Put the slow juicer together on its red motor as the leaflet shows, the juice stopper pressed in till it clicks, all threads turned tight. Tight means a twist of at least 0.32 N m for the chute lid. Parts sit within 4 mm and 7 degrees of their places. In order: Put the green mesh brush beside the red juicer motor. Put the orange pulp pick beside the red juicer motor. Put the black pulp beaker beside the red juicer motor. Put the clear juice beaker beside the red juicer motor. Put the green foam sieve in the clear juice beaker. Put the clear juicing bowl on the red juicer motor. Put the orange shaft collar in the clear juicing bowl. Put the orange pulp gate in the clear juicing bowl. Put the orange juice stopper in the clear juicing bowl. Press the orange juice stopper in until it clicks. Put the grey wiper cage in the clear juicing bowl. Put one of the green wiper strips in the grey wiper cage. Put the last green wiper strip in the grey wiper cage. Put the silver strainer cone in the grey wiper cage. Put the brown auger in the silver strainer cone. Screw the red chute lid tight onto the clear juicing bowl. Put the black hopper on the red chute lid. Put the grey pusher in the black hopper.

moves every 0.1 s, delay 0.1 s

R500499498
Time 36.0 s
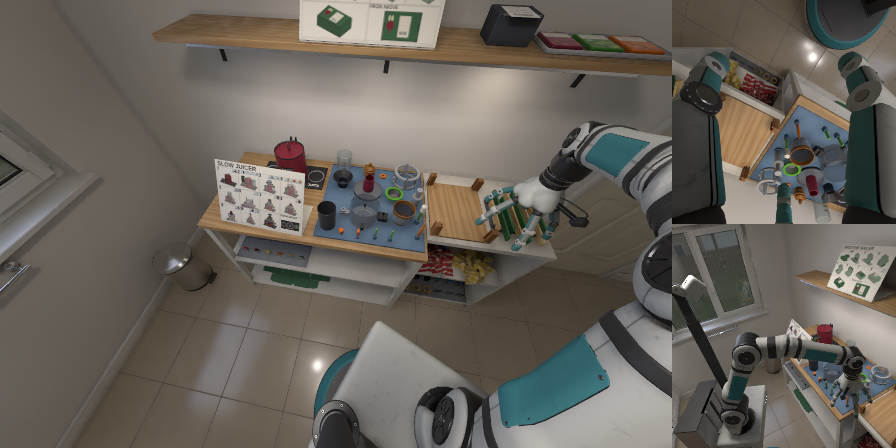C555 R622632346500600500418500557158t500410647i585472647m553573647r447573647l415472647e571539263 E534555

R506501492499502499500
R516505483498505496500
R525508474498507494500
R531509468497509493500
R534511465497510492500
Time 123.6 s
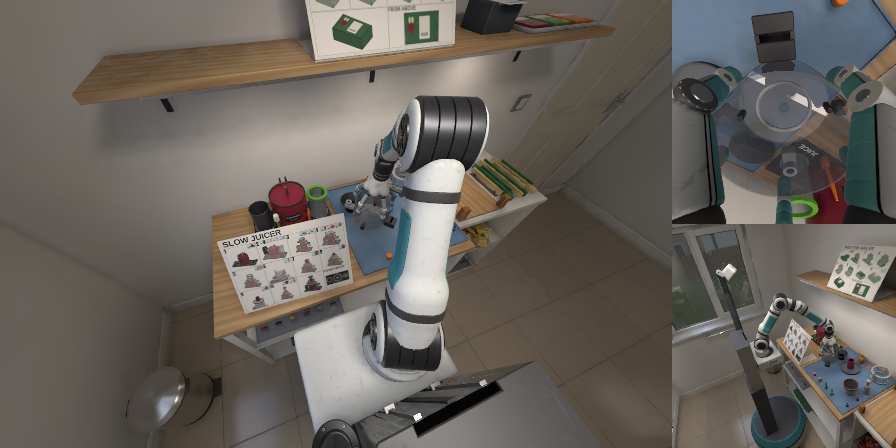C552 R533669408494600504400494498137t500424648i572477648m544562648r455562648l428477648e533546324 E480552

R475484502500518503500
R475483502500519503500i447515494r531455494
R475483502500519503500i448515494m469455494
R475484502499519503500
R475485502499519503500
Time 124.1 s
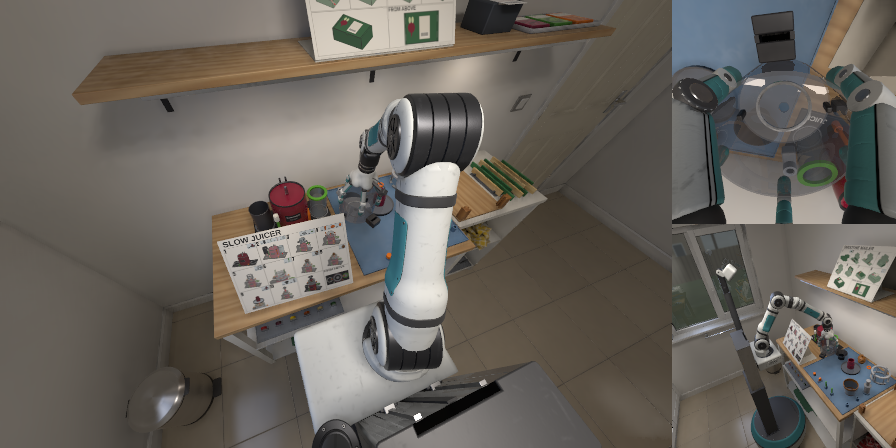C552 R519661410491599506406490533137t500424648i572477648m544562648r455562648l428477648e529543320 E480552

R475484502499519503500
R475484502499518503500
R475484502499518503500
R475485501499519503500
R475485502499519503500
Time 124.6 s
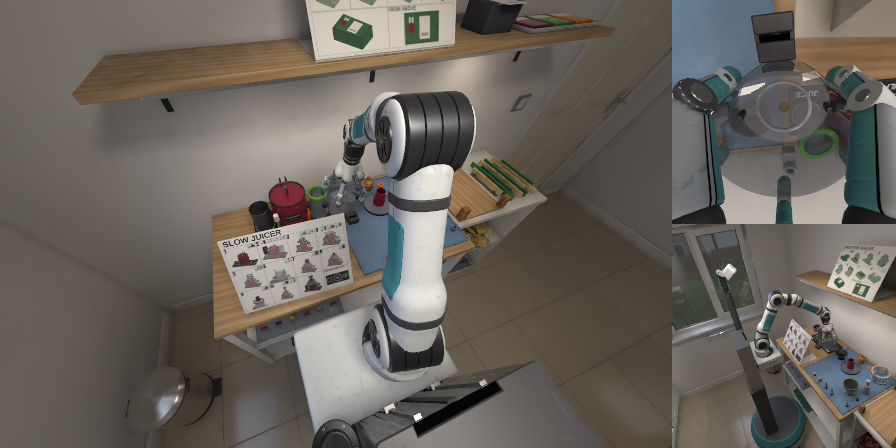C552 R504653412489599508424487564137t500424648i572477648m544562648r455562648l428477648e525542318 E480552

R475485502499519503500
R475485502498519503500
R475485502498518503500
R475486502498518503500i448514494m470455494l551514495
R475487502499519503500
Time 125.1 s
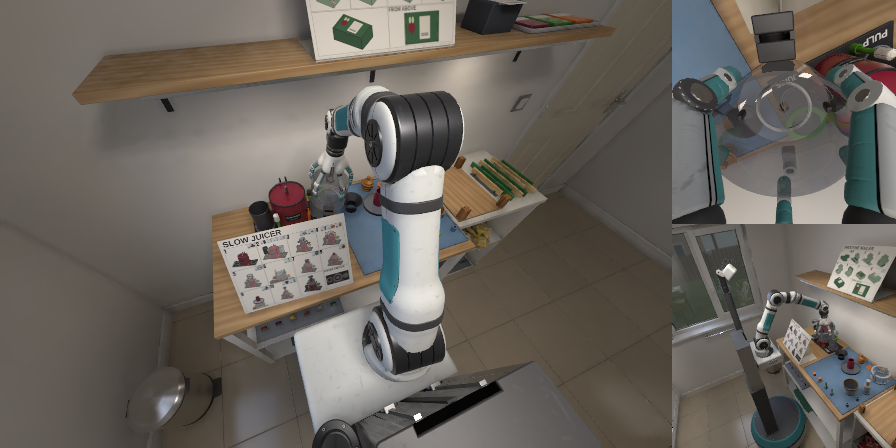C552 R490646413487599509452486587137t500424648i572477648m544562648r455562648l428477648e521542317 E480552

R476488503499519503500
R476488503498519502500
R476489503497519502500
R476491503498519502500
R476492504498518502500
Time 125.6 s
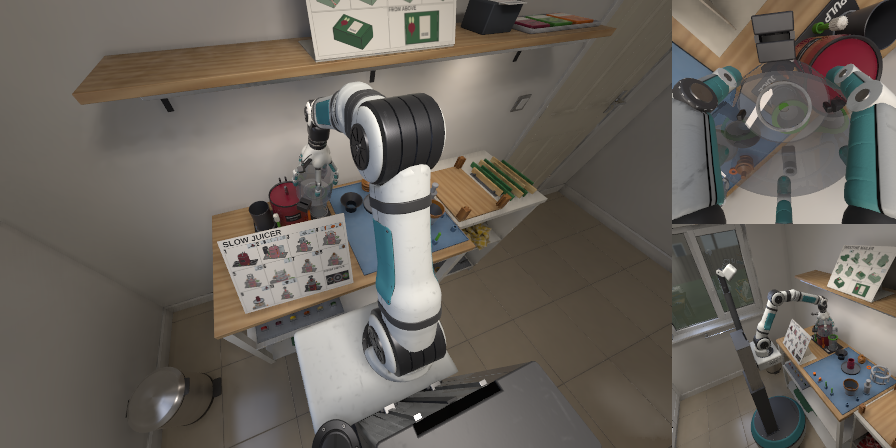C552 R476640415487599510487489599137t500424648i572476648m544562648r455562648l428477648e516543318 E480552

R476493503498518502500
R476494504497519501500
R476495505497519500500
R477497506497519500500
R477498505498518500500
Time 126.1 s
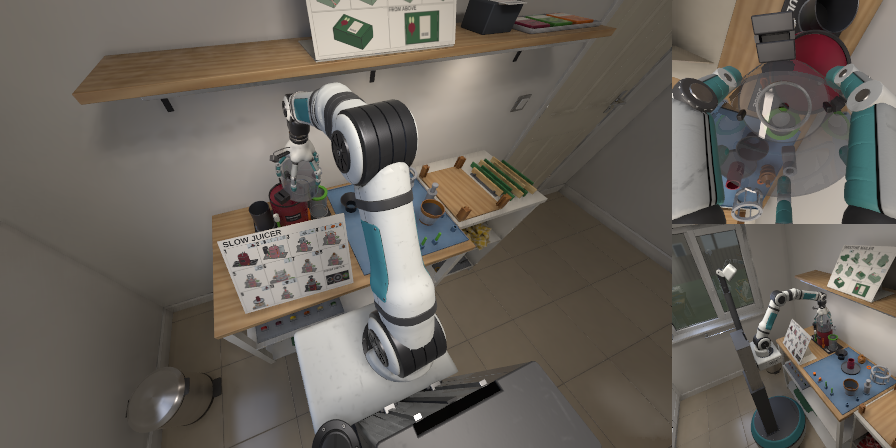C552 R462638418490599509523494597137t500424648i572476648m544562648r455562648l428477648e510547322 E480552

R478498506498518499500
R479499506498517498500
R481500506498516499500
R483500505498514499500
R484500505498514498500
